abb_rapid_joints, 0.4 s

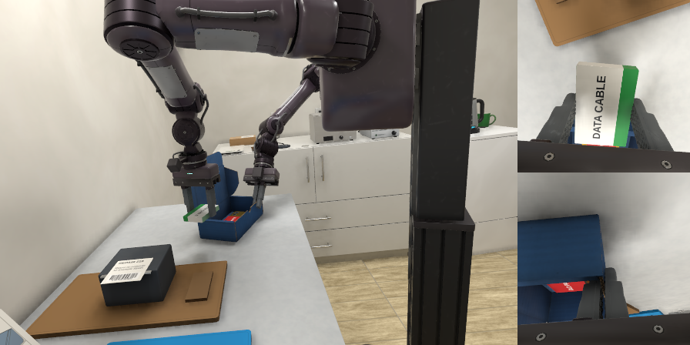R joints 77 55 -117 108 -26 9 46, 389 -89 870, 0 64 -77, -100 0 0, 3. L joints 100 35 -118 106 -66 2 70, 441 146 941, 0 0 -100, 100 1 0, 54. Torso joints 804. Base. Camera -4 777 1227, 39 -89 -26, -92 -37 -10
T_ROB_R: MoveAbsJ [76.6,55.4,-116.7,108.3,-26.5,8.9,46.4], vmax, fine, tool0;
T_ROB_R: g_MoveTo 2.6;
T_ROB_L: MoveAbsJ [100.3,34.6,-118.5,106.5,-66.2,1.7,70.5], vmax, fine, tool0;
T_ROB_L: g_MoveTo 53.9;
Set_torso [804.5];
Set_base [0.0,0.0,0.0];

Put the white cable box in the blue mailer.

T_ROB_R: MoveAbsJ [76.2,55.4,-116.7,108.0,-26.0,9.1,46.1], vmax, fine, tool0;
T_ROB_R: g_MoveTo 0.0;
T_ROB_L: MoveAbsJ [95.1,16.8,-114.6,95.9,-66.7,2.5,78.8], vmax, fine, tool0;
T_ROB_L: g_MoveTo 42.7;
Set_torso [806.0];
